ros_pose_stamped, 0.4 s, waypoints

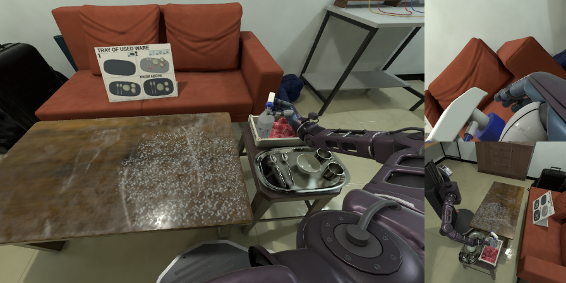R 509 -477 177, 77 64 0, 64 -77 0, 81, tips 12 -9 104, 18 86 105, 4 88 105, -10 88 102, -23 86 87. Base. Head -24 49. Camera 122 -35 572, 60 -27 -75, -41 -91 0
pose: {position: {x: 0.5092, y: -0.4770, z: 0.1775}, orientation: {x: -0.666, y: -0.242, z: -0.664, w: 0.240}}
gripper: {position: 0.0806}
thumb: {thumb_x: 0.0123, thumb_y: -0.0085, thumb_z: 0.1037}
index: {index_x: 0.0175, index_y: 0.0859, index_z: 0.1053}
middle: {middle_x: 0.0035, middle_y: 0.0877, middle_z: 0.1054}
ring: {ring_x: -0.0104, ring_y: 0.0882, ring_z: 0.1019}
little: {little_x: -0.0235, little_y: 0.0865, little_z: 0.0866}
base: {forward: 0.0000, left: 0.0000, turn_left: 0.000}
head: {pan: -0.420, tilt: 0.851}

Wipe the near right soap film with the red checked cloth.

pose: {position: {x: 0.4422, y: -0.5330, z: 0.1777}, orientation: {x: -0.666, y: -0.242, z: -0.664, w: 0.240}}
thumb: {thumb_x: 0.0123, thumb_y: -0.0088, thumb_z: 0.1043}
index: {index_x: 0.0175, index_y: 0.0878, index_z: 0.1052}
middle: {middle_x: 0.0036, middle_y: 0.0884, middle_z: 0.1054}
ring: {ring_x: -0.0103, ring_y: 0.0880, ring_z: 0.1017}
little: {little_x: -0.0234, little_y: 0.0868, little_z: 0.0860}
base: {forward: -0.0001, left: 0.0001, turn_left: 0.001}
